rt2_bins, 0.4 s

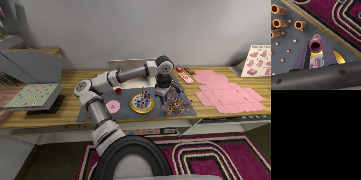R 538 -185 186, -16 -20 -97, -75 67 -1, 23. Base. Head -3 48. Camera 249 -4 615, 67 -3 -74, -5 -100 0

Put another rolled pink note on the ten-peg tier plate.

0 159 194 119 129 127 106 207 128 128 128 128 128
